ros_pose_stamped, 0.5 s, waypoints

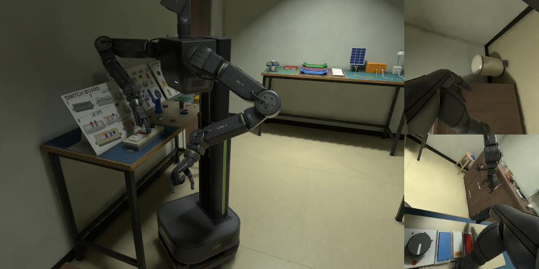R 261 -53 66, 0 0 -100, -6 100 0, 81, tips 13 -11 103, 20 88 105, 5 91 105, -9 33 56, -19 34 49. L 262 378 -27, 9 50 -86, -98 18 0, 43, tips 12 -1 104, 13 -77 105, 6 -37 62, -8 -34 55, -18 -33 50. Base. Camera 605 1152 567, -45 -80 -40, -87 49 -1
right_pose: {position: {x: 0.2610, y: -0.0534, z: 0.0663}, orientation: {x: 0.029, y: -1.000, z: 0.000, w: 0.002}}
right_gripper: {position: 0.0806}
right_thumb: {thumb_x: 0.0127, thumb_y: -0.0111, thumb_z: 0.1031}
right_index: {index_x: 0.0199, index_y: 0.0882, index_z: 0.1047}
right_middle: {middle_x: 0.0051, middle_y: 0.0910, middle_z: 0.1049}
right_ring: {ring_x: -0.0086, ring_y: 0.0335, ring_z: 0.0555}
right_little: {little_x: -0.0185, little_y: 0.0335, little_z: 0.0494}
left_pose: {position: {x: 0.2617, y: 0.3781, z: -0.0275}, orientation: {x: -0.617, y: 0.741, z: 0.169, w: 0.204}}
left_gripper: {position: 0.0432}
left_thumb: {thumb_x: 0.0124, thumb_y: -0.0014, thumb_z: 0.1042}
left_index: {index_x: 0.0127, index_y: -0.0774, index_z: 0.1053}
left_middle: {middle_x: 0.0056, middle_y: -0.0370, middle_z: 0.0619}
left_ring: {ring_x: -0.0080, ring_y: -0.0337, ring_z: 0.0554}
left_little: {little_x: -0.0177, little_y: -0.0325, little_z: 0.0503}
base: {forward: 0.0000, left: 0.0000, turn_left: 0.000}

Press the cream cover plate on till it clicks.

right_pose: {position: {x: 0.2977, y: -0.0019, z: 0.1439}, orientation: {x: 0.029, y: -1.000, z: -0.001, w: 0.003}}
right_thumb: {thumb_x: 0.0128, thumb_y: -0.0115, thumb_z: 0.1030}
right_index: {index_x: 0.0200, index_y: 0.0898, index_z: 0.1040}
right_middle: {middle_x: 0.0052, middle_y: 0.0905, middle_z: 0.1049}
right_ring: {ring_x: -0.0086, ring_y: 0.0334, ring_z: 0.0556}
right_little: {little_x: -0.0176, little_y: 0.0338, little_z: 0.0489}
left_pose: {position: {x: 0.2617, y: 0.3785, z: -0.0279}, orientation: {x: -0.617, y: 0.741, z: 0.170, w: 0.204}}
left_gripper: {position: 0.0428}
left_thumb: {thumb_x: 0.0124, thumb_y: -0.0013, thumb_z: 0.1041}
left_index: {index_x: 0.0126, index_y: -0.0775, index_z: 0.1053}
left_middle: {middle_x: 0.0057, middle_y: -0.0368, middle_z: 0.0614}
left_ring: {ring_x: -0.0081, ring_y: -0.0340, ring_z: 0.0552}
left_little: {little_x: -0.0180, little_y: -0.0331, little_z: 0.0497}
base: {forward: 0.0001, left: -0.0001, turn_left: 0.000}
